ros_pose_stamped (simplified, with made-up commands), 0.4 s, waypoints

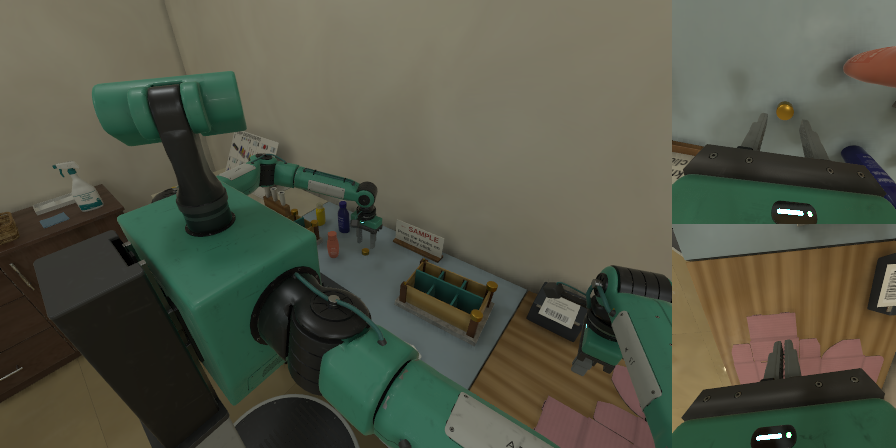R 459 -540 180, 1 0 -100, 100 10 1, 4. L 621 134 52, 0 1 -100, -9 100 1, 48. Base. Camera -91 -458 772, 57 60 -56, 70 -71 -6
right_pose: {position: {x: 0.4589, y: -0.5395, z: 0.1804}, orientation: {x: 0.672, y: 0.741, z: 0.003, w: 0.002}}
right_gripper: {position: 0.0036}
left_pose: {position: {x: 0.6214, y: 0.1343, z: 0.0522}, orientation: {x: -0.047, y: 0.999, z: 0.003, w: 0.002}}
left_gripper: {position: 0.0477}
base: {forward: 0.0000, left: 0.0000, turn_left: 0.000}

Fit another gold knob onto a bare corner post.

right_pose: {position: {x: 0.4589, y: -0.5397, z: 0.1802}, orientation: {x: 0.672, y: 0.741, z: 0.002, w: 0.002}}
right_gripper: {position: 0.0068}
left_pose: {position: {x: 0.6169, y: 0.1356, z: 0.0142}, orientation: {x: -0.047, y: 0.999, z: 0.002, w: 0.005}}
